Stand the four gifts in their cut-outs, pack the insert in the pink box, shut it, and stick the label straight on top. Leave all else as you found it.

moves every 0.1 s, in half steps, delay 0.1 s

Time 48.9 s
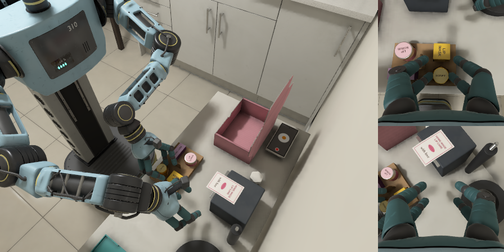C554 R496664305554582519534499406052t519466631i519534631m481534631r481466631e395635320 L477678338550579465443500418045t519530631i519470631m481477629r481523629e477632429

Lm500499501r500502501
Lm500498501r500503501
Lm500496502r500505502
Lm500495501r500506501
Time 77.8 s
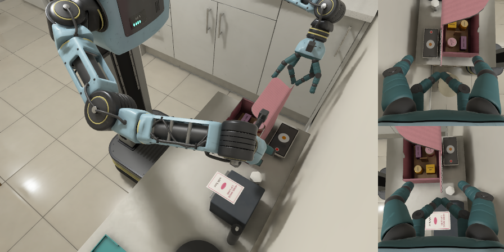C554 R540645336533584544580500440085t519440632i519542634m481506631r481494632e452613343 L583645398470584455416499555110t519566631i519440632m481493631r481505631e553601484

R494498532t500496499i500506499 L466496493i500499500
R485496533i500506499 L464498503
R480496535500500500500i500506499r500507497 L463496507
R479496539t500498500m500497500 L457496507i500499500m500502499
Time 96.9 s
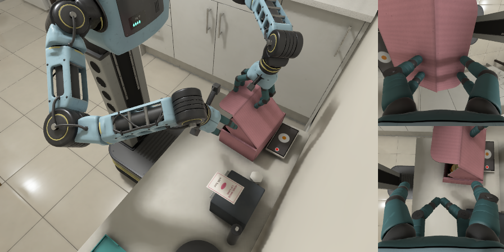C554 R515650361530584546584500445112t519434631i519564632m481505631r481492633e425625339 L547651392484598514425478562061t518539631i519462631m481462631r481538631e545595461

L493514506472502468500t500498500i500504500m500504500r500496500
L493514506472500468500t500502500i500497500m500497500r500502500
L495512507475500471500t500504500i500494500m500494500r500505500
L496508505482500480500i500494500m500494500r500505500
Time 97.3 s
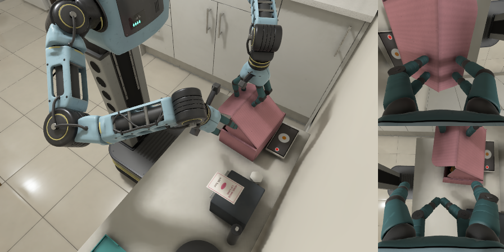C554 R515650361530584546584500445112t519434631i519564632m481505631r481492633e425625339 L547654392502600499423502564052t518536631i519468631m481468631r481533631e550594470

Lt500503500i500495500m500495500r500505500
Lm500496500
Lt500502500i500497500
Lm500498500r500502500
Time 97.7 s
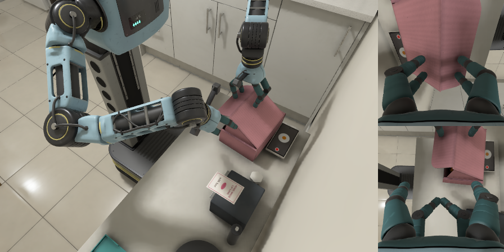C554 R515650361530584546584500445112t519434631i519564632m481505631r481492633e425625339 L547655392509599493424511564060t518539631i519463631m481462631r481537631e551594472

Li500498500m500498500
L499502502t500501500r500502500
L499506502
L502510501
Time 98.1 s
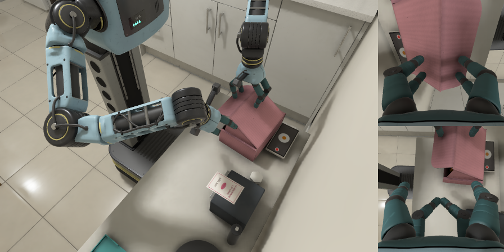C554 R515650361530584546584500445112t519434631i519564632m481505631r481492633e425625339 L547655392509599493424511564063t518540631i519461631m481461631r481539631e551594472

L505514498i500499500
L508514497
L511512494
L514510492
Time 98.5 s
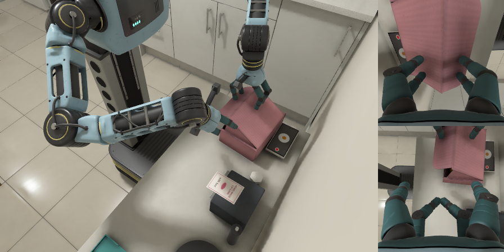C554 R515650361530584545584500445112t519434631i519564632m481505631r481492633e425625339 L548657391508599493424511564065t518541631i519460631m481461631r481540631e550595471

L514506491t500491500i500508500m500508500r500491500
L512504492
hold
hold
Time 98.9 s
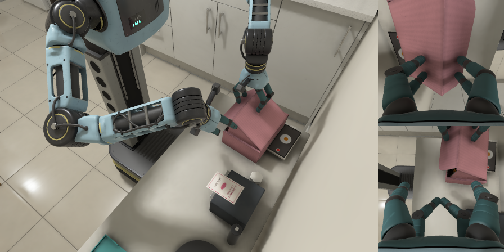C554 R515650361530584545584500445112t519434631i519564632m481505631r481492633e425625339 L550658389508599493424511564052t518534631i519466631m481466631r481534631e550596469

hold
Lm500501500
hold
L499498502502500501500r500498500
L502496501507498509500t500499500i500501500r500499500
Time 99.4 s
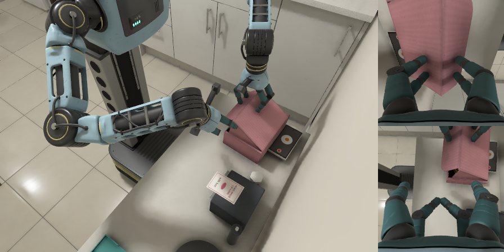C554 R515650361530584546584500445112t519434631i519564632m481505631r481492633e425625339 L550658389509599493424511564050t518534631i519467631m481467631r481534631e549596469

L502492501514498518500t500501500i500499500m500499500r500501500
L506490500518498524500t500504500i500496500m500496500r500504500
L509490499522498528500t500506500i500494500m500494500r500506500
L509490499522500528500t500517500i500484500m500483500r500518500
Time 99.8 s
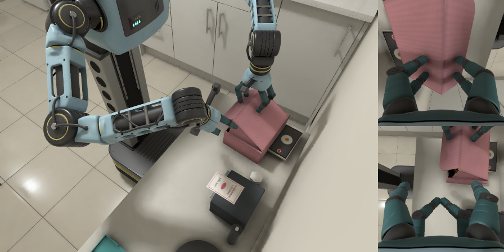C554 R515650361530584545584500445112t519434631i519564632m481505631r481492633e425625339 L550657389499600501423498563055t518536631i519465631m481466631r481536631e547596464

L508492501520500525500t500527498i500477500m500476500r500529498
L508492501517500522500t500522499r500521500
L506494502514500518500t500509500r500510500
L506494502510500513500t500499501
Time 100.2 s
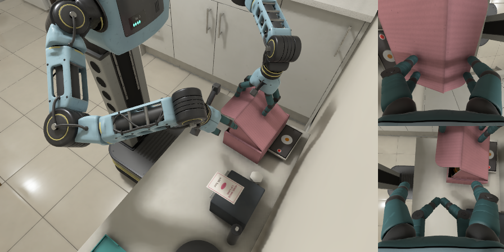C554 R515650361530584545584500445112t519434631i519564632m481505631r481492633e425625339 L552656389484598513424480562102t518562630i519444631m481444631r481560631e542597456

L502496505507500509500r500499500
hold
Li500499500r500499500
Lr500499500
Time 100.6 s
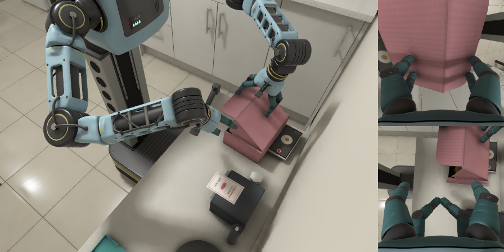C554 R515650361530584546584500445112t519434631i519564632m481505631r481492633e425625339 L552655389479596517425473561102t518560631i519442631m481441631r481560631e539597453

L498500506
L498502506
hold
L499502504
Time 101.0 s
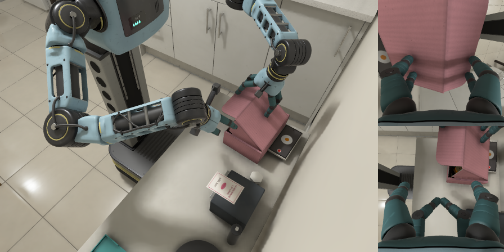C554 R515650361530584546584500445112t519434631i519564632m481505631r481492633e425625339 L552656389479596517425473561103t518560631i519441631m481441631r481559631e540597453

L499502504
L499504502497500497500
L502506501496500494500
L504508500494500493500
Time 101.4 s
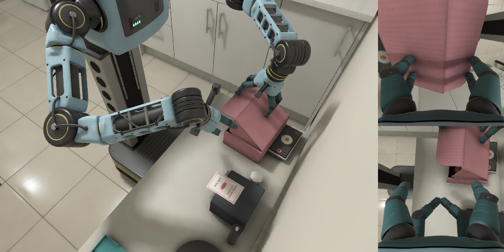C554 R515650361530584546584500445112t519434631i519564632m481505631r481492633e425625339 L552656389481597516425475561103t518560631i519441631m481441631r481559631e540597454

L505508498494500493500
L507510498494500493500
L505510498494500493500
L504506500t500499499
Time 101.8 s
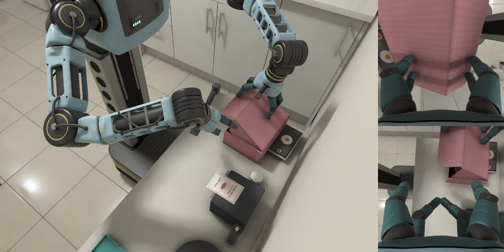C554 R515650361530584546584500445112t519434631i519564632m481505631r481492633e425625339 L554658388484598513424479562103t518560631i519441631m481441631r481559631e541597455

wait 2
Lt501499500
hold
Lt501499501
Lt500486502r500493501
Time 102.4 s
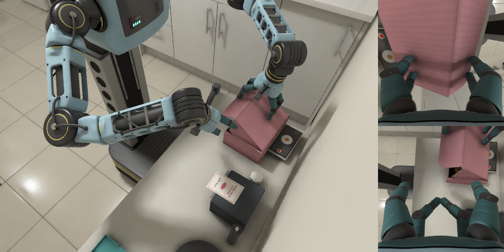C554 R515650361530584546584500445112t519434631i519564632m481505631r481492633e425625339 L554659388485598512424481562102t519559630i519441631m481441631r481560631e541598455

Lt499486502r500492502
Lt498486502r500492502
Lt498486501r500493501
Lt499486500
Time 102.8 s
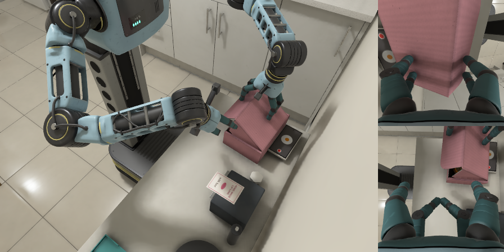C554 R514650361530584546584500445112t519434631i519564632m481505631r481492633e425625339 L554658388485598512424481562089t518546633i519441631m481441631r481552633e541598455

hold
Lr500497500
Lt500496500m500501501r500497500
Lt500497500i500501501
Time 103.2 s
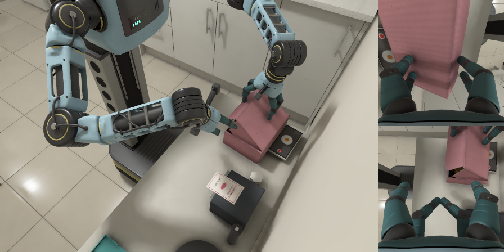C554 R514650361530584546584500445112t519434631i519564632m481505631r481492633e425625339 L554658388485598512424481562081t517537633i519440631m481440631r481548633e541597455

Lr500497499
Lt500498500
Li500501500m500501500r500497499
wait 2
Lt501489498r500493500
Lt502486498r500492500
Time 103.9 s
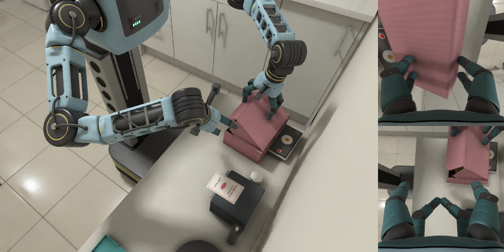C554 R515650361530584546584500445112t519434631i519564632m481505631r481492633e425625339 L554658388485598512424481562080t517537633i519440631m481440631r481543632e541597455

Lt502488499r500492500
Lt501494500i500502501m500502501r500492500
Lt500497500i500503501m500503501r500493500
Lt500498500r500493500
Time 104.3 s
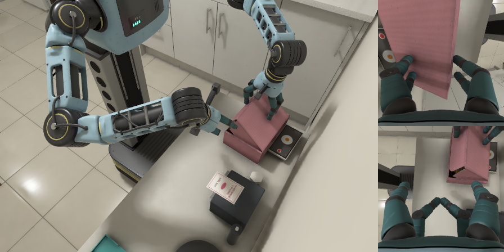C554 R514650361530584546584500445112t519434631i519564632m481505631r481492633e425625339 L554658388485598512424481562072t519528632i519440631m481440631r481533632e541597455

Lr500493500
hold
hold
Lt500496499r500493499
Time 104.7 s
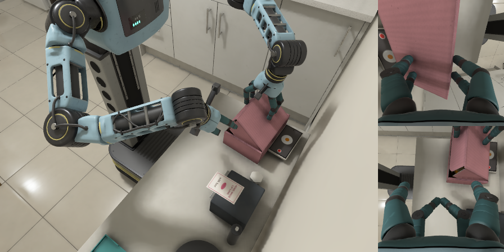C554 R515650361530584546584500445112t519434631i519564632m481505631r481492633e425625339 L554658388485598512424481562072t519528632i519440631m481440631r481528632e541597455

hold
hold
Lr500496499
hold
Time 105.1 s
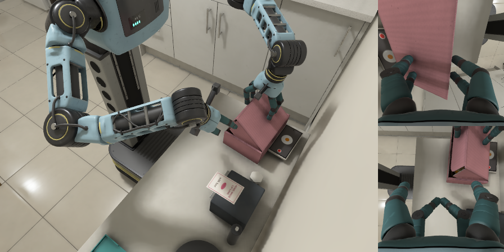C554 R514650361530584546584500445112t519434631i519564632m481505631r481492633e425625339 L554658388486598512424481562070t519526631i519440631m481440631r481526632e541597455

L499502504t500491500r500494500
hold
Lt499490499r500495500
Lt499488497
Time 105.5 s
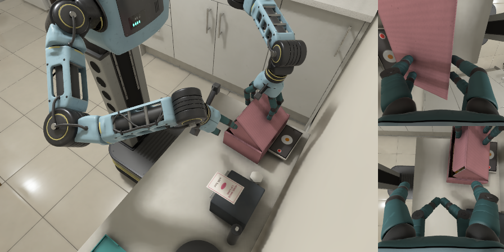C554 R514650361530584546584500445112t519434631i519564632m481505631r481492633e425625339 L554658388486598512424481562065t519521632i519440631m481440631r481522632e541597455

Lt499489496r500497499
Lt499492497
hold
hold
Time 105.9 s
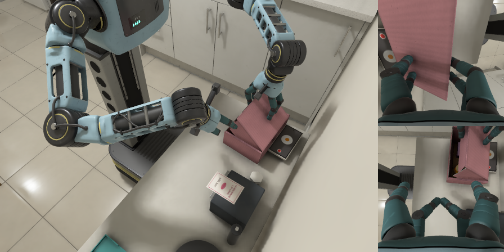C554 R514650361530584546584500445112t519434631i519564632m481505631r481492633e425625339 L554658388486598512424482562058t517515630i519440631m481440631r481519631e541597455

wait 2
Rt500508500i500493500m500514500r500489499 L495506507497500497500
Rt500512500i500489500 L489510511493500491500
Rt500511499i500490499r500490499 L485518516489500485500
Rt500510499i500491499 L485522518486500482500
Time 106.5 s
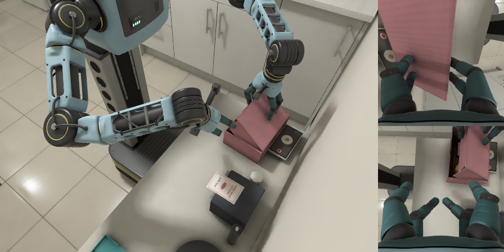C554 R515650361530584546584500445097t519444632i519557632m481515631r481484632e425625339 L553659388490599509423486562058t517514630i519440631m481440631r481519631e544598460

Rt500511500i500490500 L483526517484500481500
Rt500512500i500489500 L483526515482500480500
Rt500512500i500489500 L486526514484500481500
Rt500512500i500489500 L489522511487500484500
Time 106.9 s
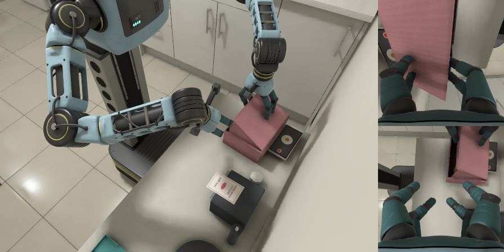C554 R515650361530584546584500445071t519457631i519545632m481519631r481481631e425625339 L551663390502600499422502563059t517514630i519439631m481439631r481519631e549598468

Rt500512500i500489500 L493514508
Rt500512500i500489500
Rt500512500i500488500
Rt500510500i500488500
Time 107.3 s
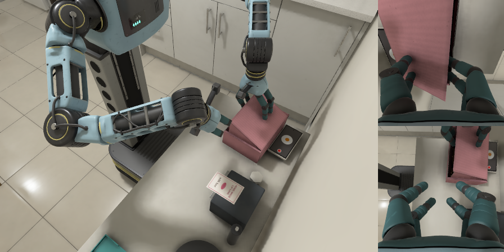C554 R515650361530584546584500445044t519472631i519532632m481519631r481481631e425625339 L551665391508600494423510563059t517514630i519438630m481438631r481519631e549599470

Rt500505500i500488500
Rt500503500i500494500
Ri500498499m500498499r500502499 Lt500508500i500501500m500501500r500506501
Ri500498500m500500499r500499500 Li500501500m500501500
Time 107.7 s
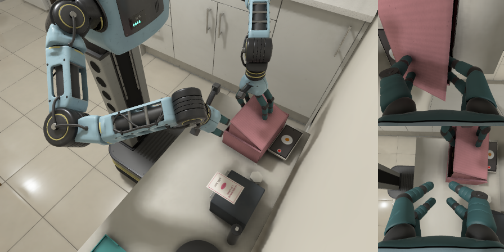C554 R515650361530584546584500445025t519480631i519521631m481519631r481481631e425625339 L551666391508600494423510563062t517516630i519438630m481438630r481520631e549599470

Ri500498500r500499500 Lt500508500i500501500m500501500r500506500
Rm500501500r500499500 Lt500509500r500505500
Lt500510501r500505500
Lt500510501r500506500
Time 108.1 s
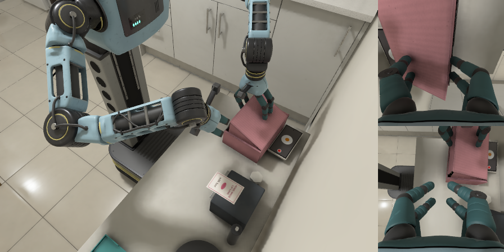C554 R515650361530584546584500445023t519481631i519519631m481519631r481481631e425625339 L550666391507600495423509563073t517527630i519437630m481437630r481526632e549599470

Lt500509500r500506500
hold
hold
hold
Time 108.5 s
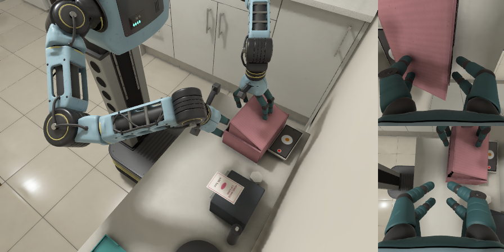C554 R515650361530584546584500445022t519481631i519519631m481519631r481481631e425625339 L550666391507600495423509563083t517537630i519437630m481438630r481532632e549599470

hold
L487496510504500506500
L474492518508500512500
L462488526512500518500
L456488530515500521500t500498500r500505500
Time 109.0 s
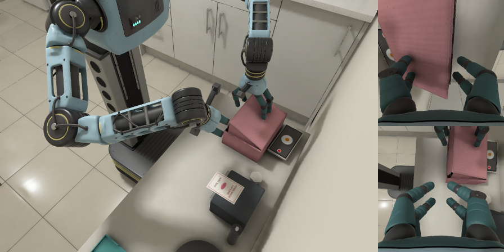C554 R515650361530584546584500445022t519481631i519519631m481519631r481481631e425625339 L548665393504600497422505563084t517537630i519437630m481438630r481533632e550599470

L455498532517500522500
L461508530517500522500
L472522523513500516500
L483528515509500510500
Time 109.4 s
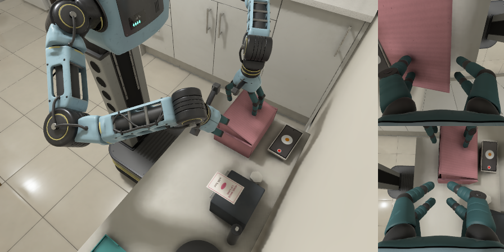C554 R515650361530584546584500445022t519481631i519519631m481519631r481481631e425625339 L541665397492600506423490563082t517536630i519437630m481438630r481537632e549600470

L492522510
hold
hold
Lm500502501
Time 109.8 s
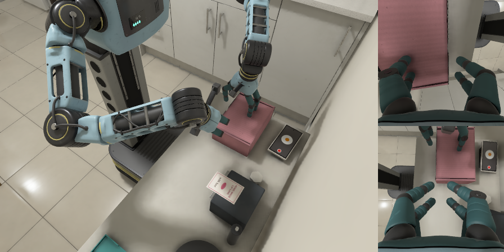C554 R514649361530584545584500445022t519481631i519519631m481519631r481481631e425625339 L540668399490599509423487562083t517536630i519437629m481437630r481537632e549601470

hold
hold
R497502497494502498500 L499486502
R495506490490504494500 L499468502m500502501
R492510482480506490500 L504448501499492504500
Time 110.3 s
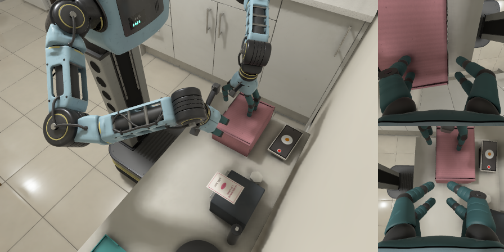C554 R514650360531585543583498445022t519481631i519519631m481519631r481481631e424625339 L540666399490599509423486562081t517536630i519438630m481438630r481537632e549601470

R490514477473508485500 L507438498498484506500t501500500
R487518472466510483500 L512444496497474507500t501501500
R487520467462512481500 L517456494499466508500
R487522463460512480500 L523466492498460510500t500501501
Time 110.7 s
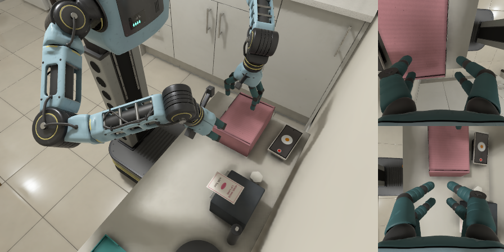C554 R513653355540588526579481442022t519481631i519519631m481519631r481481631e417624338 L541657398485599506416484553081t518536630i519438630m481439631r481537632e550597471

R485522462460514480500 L524470492496458509500
R485524462460514480500 L522472493496460509500
R484524464460514480500 L519474495497464507500
R486524465460512480500 L515480495498472506500
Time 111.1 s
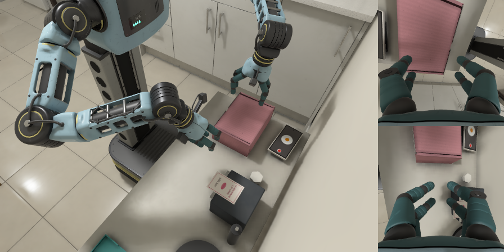C554 R511657348551586503572460443022t519481631i519519631m481519631r481481631e407622338 L545652396479598501408480533082t518537631i519438630m481439631r481537632e551597472

R487522463459512480500 L511486498498478506500
R487522463459512480500 L507490498
R487524463459512480500
R486524465460512480500e469498509
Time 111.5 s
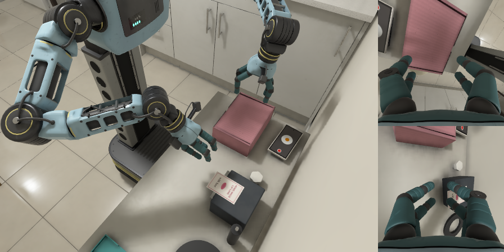C554 R509661341559578480562440450022t519481631i519519631m481519631r481481631e401620340 L547651395477597498405478524082t518537631i519438630m481439631r481537632e551596473

R486524465461512479500e474504511
R487522467462512481500e478510513
R490520470466512483500
R492514477472510485500
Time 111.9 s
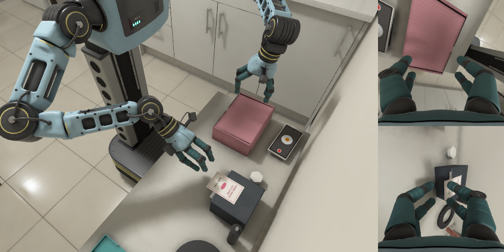C554 R507665334565565460552424461022t519481631i519519631m481519631r481481631e396621342 L547650395477597498405478524082t518537631i519438630m481439631r481537632e551596473

R494510483478506489500 L499500504
R498506489
R503502493
hold
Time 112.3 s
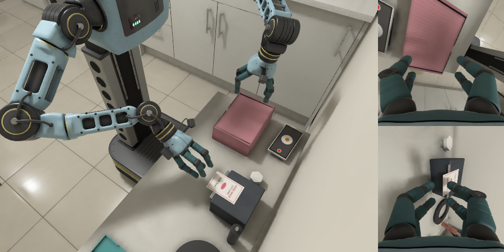C554 R506666331566558453548419467022t519481631i519519631m481519631r481481631e396623343 L547651395477597498405478524082t518537631i519438630m481439631r481537632e551596473

hold
hold
hold
R508506495499502497500
R520512488
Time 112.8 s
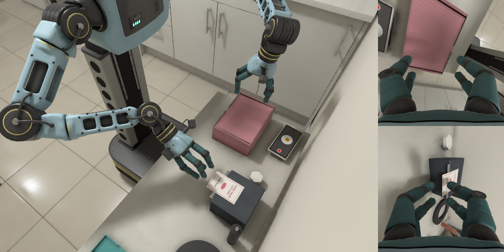C554 R508667330567558452547418467022t519481631i519519631m481519631r481481631e396624343 L547651395477597498405478524082t518537631i519438630m481439631r481537632e551596473

R531518482
R536518478
R536514478
R531508482
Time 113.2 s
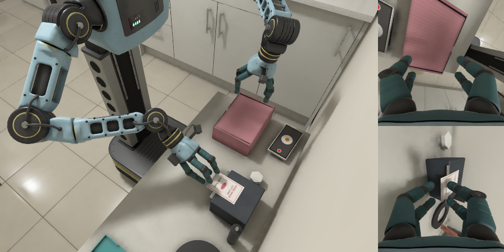C554 R513670327566557452547418467022t519481631i519519631m481519631r481481631e401628344 L547651395477597498405478524082t518537631i519438630m481439631r481537632e551596473

R520502488
hold
hold
hold
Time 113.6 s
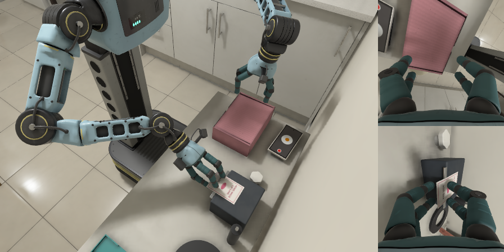C554 R515670325567557452547418467022t519481631i519519631m481519631r481481631e403629344 L547651395477597498405478524082t518537631i519438630m481439631r481537632e551596473

hold
Rt500505500i500494500m500496500r500505500 Lt500495500i500514501m500513501r500490500
hold
Rt500505500i500494500m500496500 Lt500495500i500513501m500512500r500495500
Rt500505500i500494500m500496500r500505500 Lt500495500i500512500m500510500r500496500
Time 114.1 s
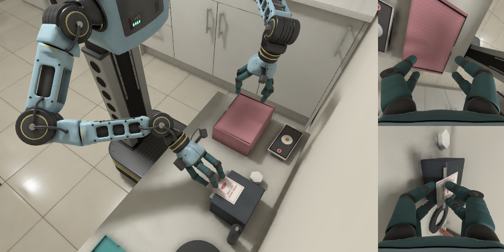C554 R515670325567557452547418467012t519485631i519514631m481515631r481485631e403629344 L547651395477597498405478524065t518532631i519451631m481450632r481530632e551596473

Rt500505500i500494500m500496500 Lt500495500i500512500m500510500
Rt500505500i500494500m500496500r500505500 Li500511500m500511500
Rt500505500i500494500m500496500r500505500 Li500512500m500511500
Rt500505500i500499499m500496500r500505500 Li500512500m500511500
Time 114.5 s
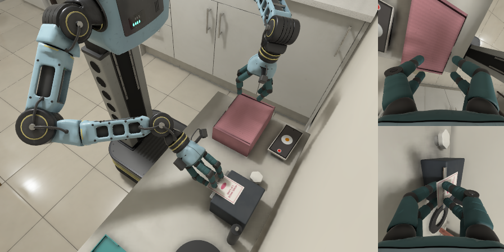C554 R515670325567557452546418467002t519491631i519509632m481511631r481490631e403629344 L547651395477597498405478524047t518527631i519464631m481462632r481528632e551596473

R499498502t500500499m500496500r500505500 Li500505500m500511500
Rt500499499m500496500r500504500 Li500505500m500505500
Rt500503499i500493498m500497499r500503499 Lt500499499i500502499m500501499r500499499
Rt500507498i500489496m500493497r500508496 Lt501500500i500503500m500503500
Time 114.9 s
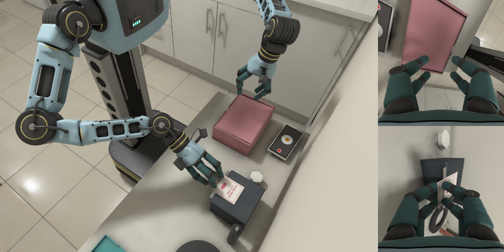C554 R515670325567557452546418467001t519491631i519509631m481508631r481493632e403629344 L547651395477597498405478524040t518527631i519471631m481470632r481527632e551596473

Rt500510496i500485493m500489494r500512493 Lm500503500
Rt500510496i500484493m500488494 Li500501500r500501500
Lr500501500
Rt500508497i500485493r500510495
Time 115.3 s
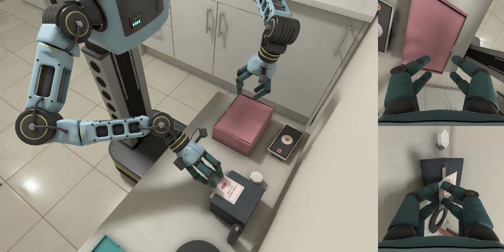C554 R515670325567557452546418467000t519495630i519508631m481508630r481495630e403629344 L547651395477597498405478524038t519527631i519473631m481473631r481527631e551596473

Rt500507497
hold
L500490500500496500500
L504472500499490502500
L510450497499480504500
L515426495497470507500
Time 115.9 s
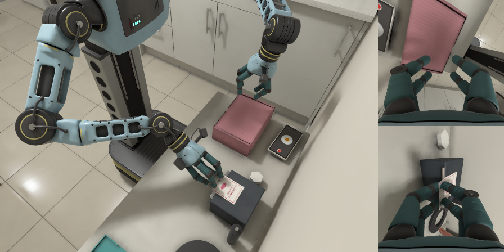C554 R515670325567557452546418467000t519495630i519508631m481508630r481495630e403629344 L547648395476597497405477521038t519527631i519473631m481473631r481527631e551595473

R494492504 L520416493496462509500
R491476507 L523416492496456509500
R487450516 L523432492496452511500
R484420530 L522452493496452511500
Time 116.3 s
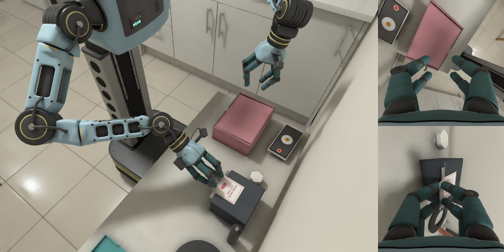C554 R515667326567557452546418467000t519495630i519507631m481508630r481496630e402628344 L551634393472596489404472497038t519527631i519473631m481473631r481527631e551590474

R497402548i500485493r500508497e511478483 L522470493496452511500
R515398566 L524486492496450511500
R535410586 L527496491496450511500
R548428604500498500500 L525500490496450511500
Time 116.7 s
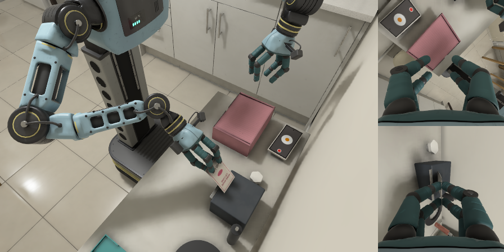C554 R516651335567557452546418467000t519495630i519507631m481508630r481495630e406627342 L555631391471593479411466471038t519527631i519473631m481473631r481527631e552590476

R553450617 L525500490496452511500
R557472625 L524498492496452511500
R558486627 L523504492496450511500
R559494630e617544558 L523512490496450511500
